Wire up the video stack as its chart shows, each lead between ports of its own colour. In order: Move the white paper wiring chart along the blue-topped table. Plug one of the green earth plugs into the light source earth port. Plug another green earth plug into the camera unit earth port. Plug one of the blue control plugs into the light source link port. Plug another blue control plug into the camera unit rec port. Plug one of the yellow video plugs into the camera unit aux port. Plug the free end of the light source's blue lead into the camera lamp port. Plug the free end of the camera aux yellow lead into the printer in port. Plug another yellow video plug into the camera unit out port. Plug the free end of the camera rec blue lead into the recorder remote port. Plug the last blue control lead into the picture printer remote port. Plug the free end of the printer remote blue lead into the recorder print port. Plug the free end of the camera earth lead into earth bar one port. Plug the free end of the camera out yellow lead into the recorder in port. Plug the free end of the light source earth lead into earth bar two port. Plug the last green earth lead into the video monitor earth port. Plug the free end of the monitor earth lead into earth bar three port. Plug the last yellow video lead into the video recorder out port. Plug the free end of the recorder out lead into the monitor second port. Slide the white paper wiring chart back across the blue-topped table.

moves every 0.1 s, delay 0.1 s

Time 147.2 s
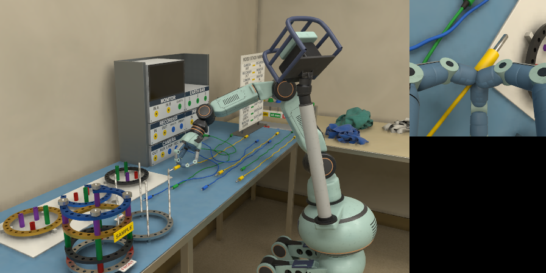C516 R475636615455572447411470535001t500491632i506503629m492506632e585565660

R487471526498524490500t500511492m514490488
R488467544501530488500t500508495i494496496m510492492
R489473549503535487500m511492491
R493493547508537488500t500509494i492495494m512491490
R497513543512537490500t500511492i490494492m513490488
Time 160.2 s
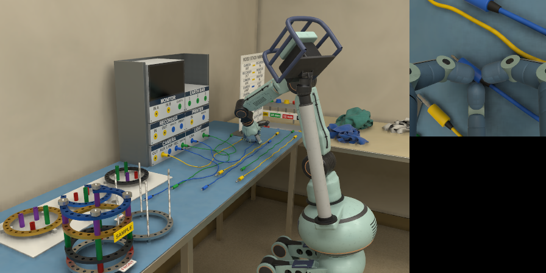C516 R571648744536581546449559437010t500488632i511506632m488505633e607557666

Rt500501499i497499498m504499497
Rt500503498i495498496m506498496
Rm506499496
R501501500t500502499i497499497
R501500500i496498497
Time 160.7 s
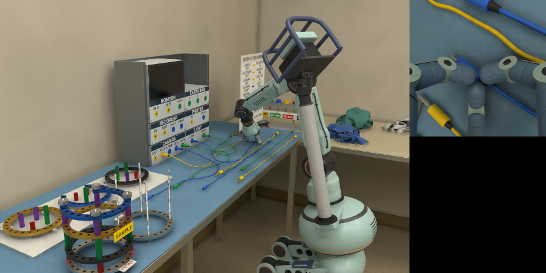C516 R571648744537581546449559437007t500489631i510505632m488505632e607557666

R501499500m504499498
R500498500i495498496
R500498500t500501500m505498498
R500497501t500502500i494498495m505497497
R500493501t500502499i493497494m506497496
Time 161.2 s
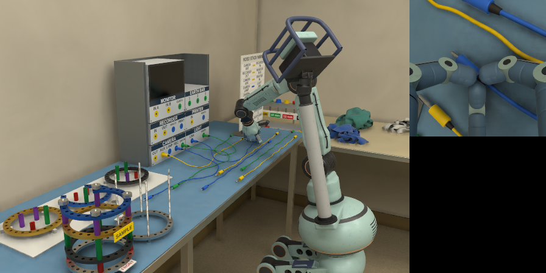C516 R571648744537581546450559437006t500490631i510505632m490505631e607557666

R500489500t500502499i492497494
R500482500m507497496
R500478500t500504498i493497496m508497495
R500485500
R500495500i493497496
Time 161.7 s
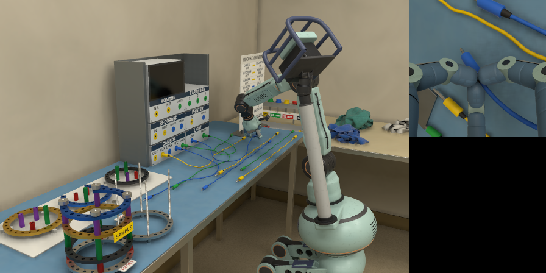C516 R571640744537581546450559437003t500492630i509504631m490503631e610557664

Rt500503499i492497495m508497495
hold
hold
R496484498500498500500t500504498i490496493m510496493
R490470493501494500500t500507496i487494490m514494490
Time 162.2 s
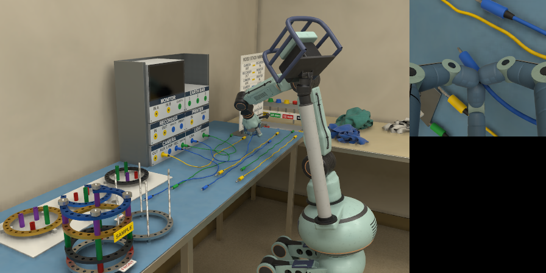C516 R571639744537581546450559437002t500493630i509504632m491504632e610556663

R476473478502483500500i486493489m514493489
R461484465503472500500t500507496
R452494458504466500500m515493489
R449503457504464501500
R448506456504465502500i485493488m515493488
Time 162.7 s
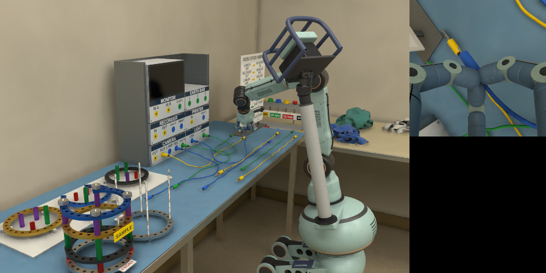C516 R555628730517578560476563426002t500494630i509504632m491504632e620554659

R449507456503467502500
R448507455503467502500
R448507456504469502500
R448507457504470502500
R446507456504471503500
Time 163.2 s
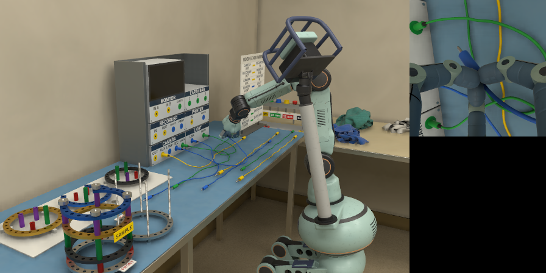C516 R526631707476573564521569430001t500494630i509504633m491504633e622555663

R447506457504473503500
R447507456504474503500
R447508457504475503500
R448508460505477503500
R448512469504481502500
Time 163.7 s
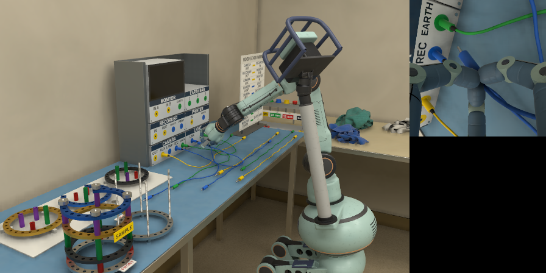C516 R496633682444566551547575454001t500494630i509504633m491504633e609557664

R451515481503485502500
R461517495501491502500
R472516504500495501500
R486510506500498501500
hold
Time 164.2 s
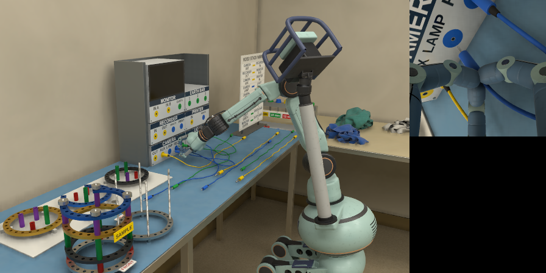C516 R473641674432562540554579470001t500494630i509504633m491504633e592562661

hold
R500500500
hold
R499498502
R499497503
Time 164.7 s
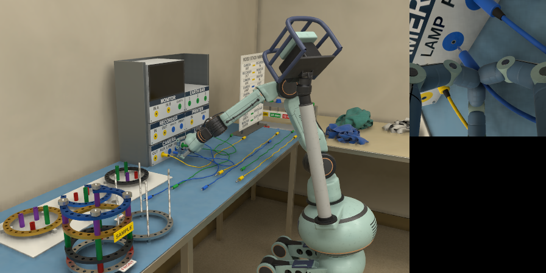C516 R471641674431561539554579470001t500494630i509504633m491504633e590563661

R498498503
R496499502
R495502500
R494504500
R495502501
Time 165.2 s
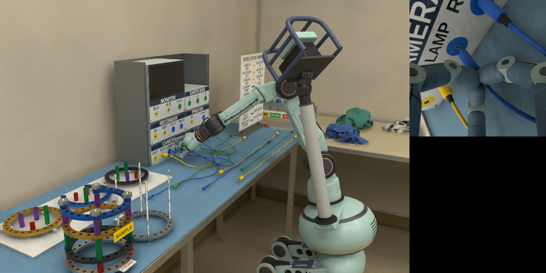C516 R470641675431561539554579470001t500494630i509504633m491504633e589563661

hold
R499499501
hold
hold
hold
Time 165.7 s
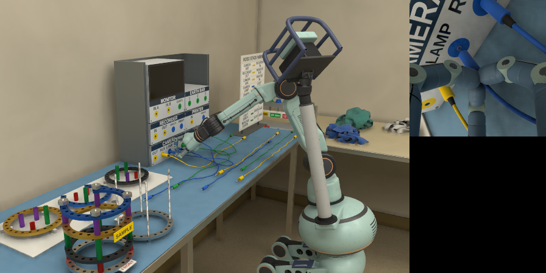C516 R469641676431561539554579470001t500494630i509504633m491504633e588564661

R496500503500500501500
R493501504
R491501505
R490500506
R489500507
R488501508
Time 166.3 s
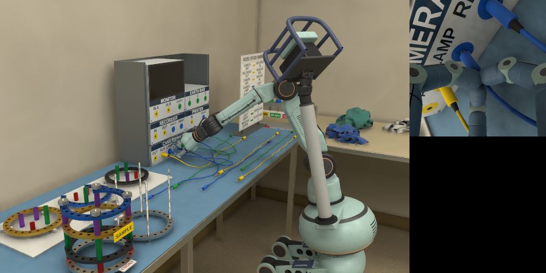C516 R466641677431561539553579470001t500495629i509506633m491505633e587565661

hold
hold
R496501503
R499501500
R502502499
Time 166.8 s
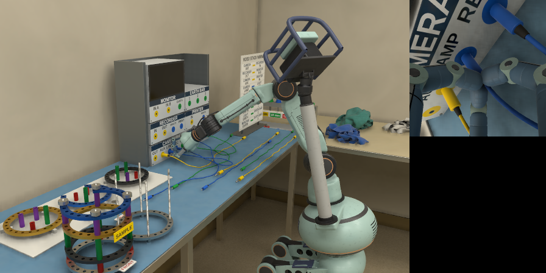C516 R466641678431561539553579470002t500496628i509507632m491506632e586565662

R503501498
R503501498
R502500499
Ri486493489m514493489
Rt500507496i485492488m515493488
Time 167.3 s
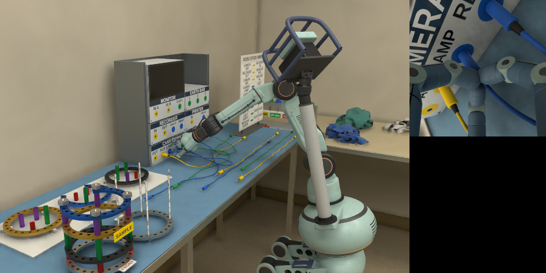C516 R467641677431561539553579470001t500494630i509504633m491504633e587564661

Rt500504498i489494492m511495492
hold
Rm512495491
hold
R501499500t500501499i493497494m507497494
R502497499t500494501i501501497m500502497
R507489498500501500500t500489502i506505499m494505499
R515481499500502500500t500490502i507506500m493506500
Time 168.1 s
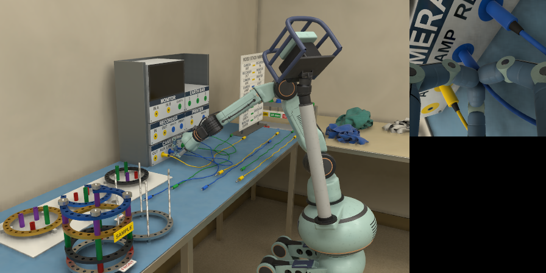C516 R467640677431561539553579470004t500491631i509504632m490505632e587564661

R528482513498508498500
R538489529496516497500i503502501
R544494539496520497500m499500500
R547497544496523497500
R548498546495524497500
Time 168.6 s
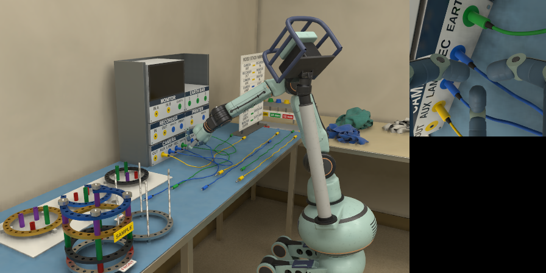C516 R486634690444565551546576454020t500483632i516509633m484509632e600559663

R546498545495524496500
R547497545495526496500m501500500
R546498545496527497500
R546498545496528497500
R546498546496529497500
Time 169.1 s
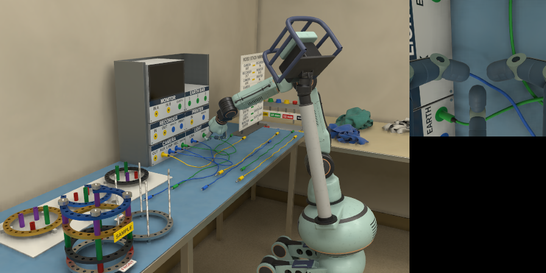C516 R513633715475573564522568430020t500483632i516509633m485509632e609557664

R547498546496530498500
R547498547496530498500
R547498547496531498500
R547500547496532498500
R543507544497529499500
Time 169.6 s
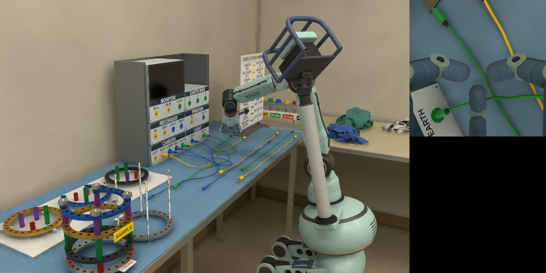C516 R539632740512579560482561423020t500483632i516509633m485509632e607557665

R536515538498524499500
R525521527499516499500
R513522515500507500500
R505513506
R502505501
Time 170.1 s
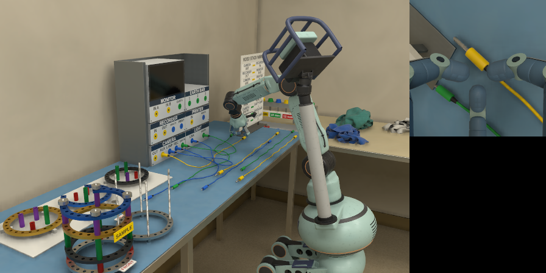C516 R554641754530581550459558430020t500483632i516509633m485509632e599561672

R500501500
hold
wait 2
R501505504
R501510507500501500500
R501512507
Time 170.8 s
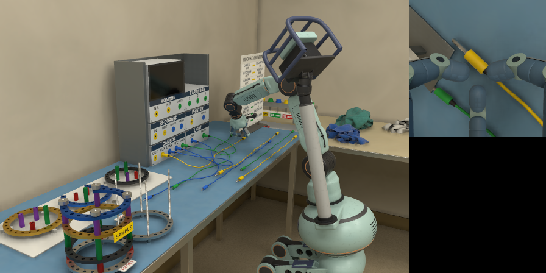C516 R554642755530581551459559430020t500483632i516509633m485509632e599561672

R501511505
R501511502
R500510501
R500506500
R501503500m499501501
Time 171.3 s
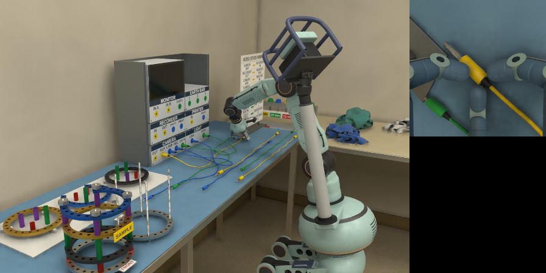C516 R554648757530581551459559430019t500483632i516509633m485508632e596563675

hold
Ri500501500
Rt500505500i496499500m504500501
Rm504499501
Rt500504500i496498500
Rt500499500i496498500m505498500
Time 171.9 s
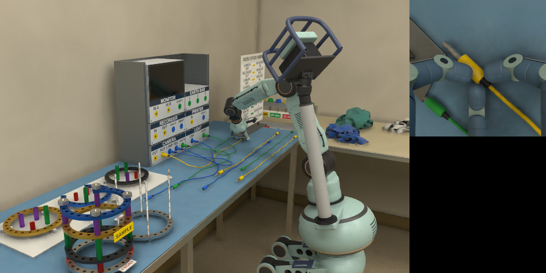C516 R554648757530581551459559430013t500486632i513507632m487506633e597563675

Ri496498500m501500499
Rt500501500i498499499m503500498
Rt500504498i496498496m506499496
Rm506499497
Ri496498497
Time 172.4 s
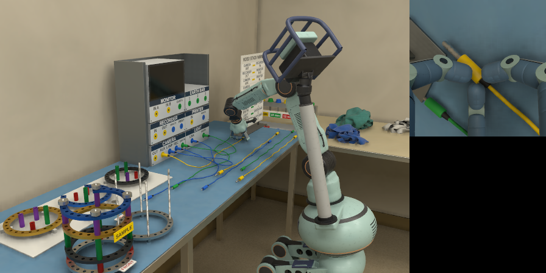C516 R554648757530581551459559430011t500486631i512506632m487506632e596563675

R501501501t500502500
Rt500501501
R501500500
R501499500
R500498500
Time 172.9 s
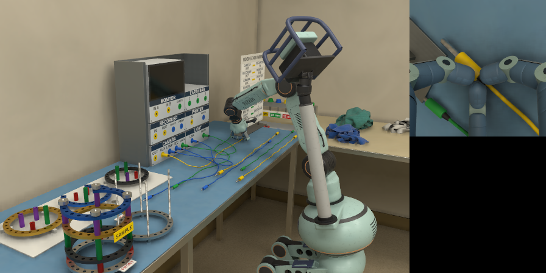C516 R554648757530581551459559430008t500488631i510505631m490506632e596563675

R500497500
R500494500t500502499i495498497m505497497
R500489500t500503499i494498497m505496497
R500482501t500503498i494497496
R500478501t500503498m506497496
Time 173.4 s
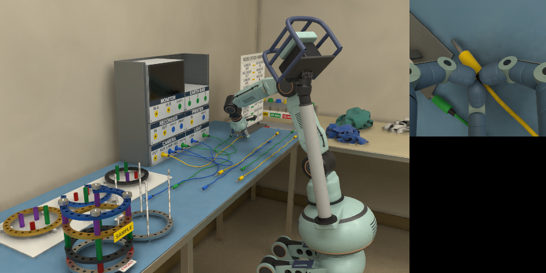C516 R554644757530581551459559430005t500489631i509505631m490504632e597562674

R500485500t500503499i494497496m507498496
hold
R500499500
Ri493498497m507498496
R502498499t500502500i492497496m508498495
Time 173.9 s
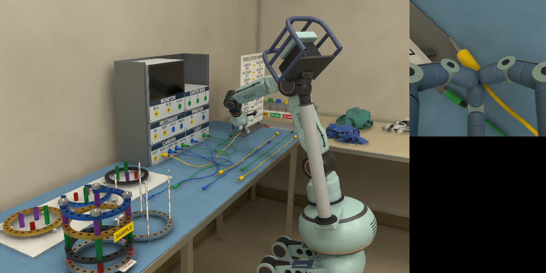C516 R555639757530581550459559430003t500492629i509504631m491503632e599561673

R511490492500499500500t500503499i491496494m510497494
R519481484500496500500t500504498i490496493m511496493
R513473472500485500500
R498470463500473500500t500504498
R479475463501465500500i489495492m512496492
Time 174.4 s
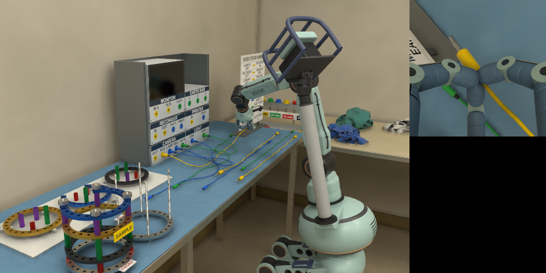C516 R559630749521581555471559425002t500493630i509504632m491503632e609557664

R464482467502462500500t500506497i487494491m513495490
R457487470503462499500t500507496i486493489m514494489
R456487470505462499500i485493489m515493488
R454486469507461499500i485493488
R453487469508461499500t500507496m516493488
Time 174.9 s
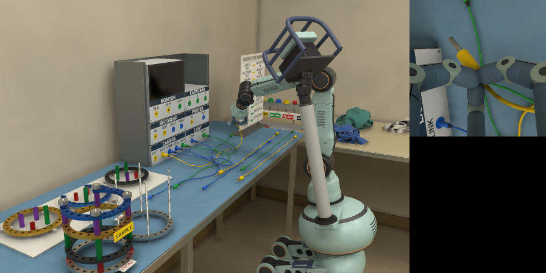C516 R538620730480576562527565429001t500493630i509504633m491503633e626554655

R451487468510461499500
R449488469512463499500
R448494476512468499500
R449501485510474500500
R458508497506484501500
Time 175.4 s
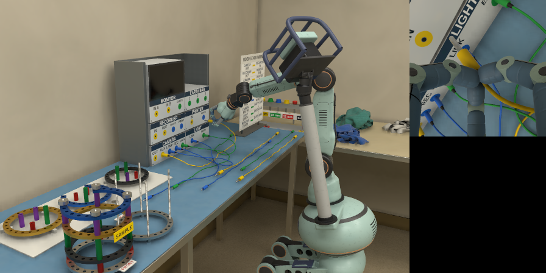C516 R510614715444565551563573475001t500493630i509504633m491503633e628554658

R471512505502493501500
R485509506
R495504503t500506496i486494490m514494489
Rt500505498i488495492m512495491
hold
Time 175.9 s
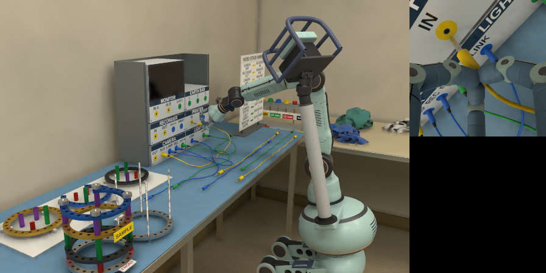C516 R499617716439563548565575485001t500493630i509504633m491503633e618555661

R500500500t500505497m513495491
Ri488494491
hold
hold
hold
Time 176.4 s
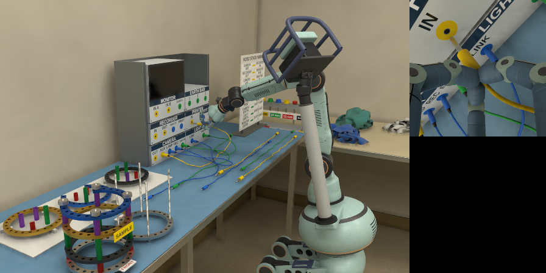C516 R499617716439563548565575484001t500494631i509504633m491503634e618555661

hold
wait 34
R500497501501500501500
R500495503501501501500
R500496503501501501500
R498499502
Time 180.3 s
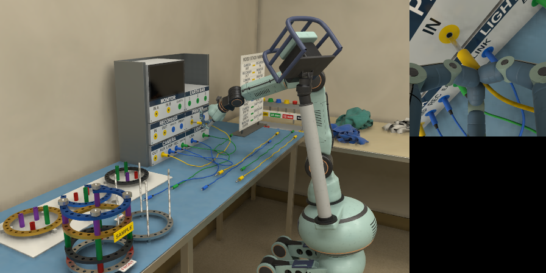C516 R499616716438562549564576485001t500494631i509504633m491503634e618555661

R496502501
R494504501
R494502503
R495500504
R497500502
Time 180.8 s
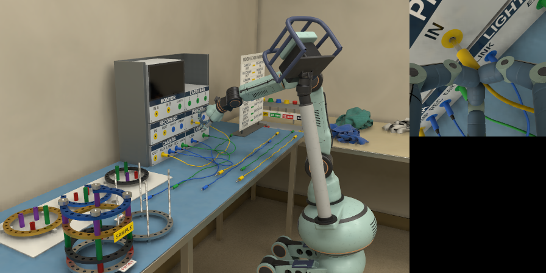C516 R497616718438561549563576485001t500494631i509504633m491503634e616555662

hold
hold
hold
hold
hold
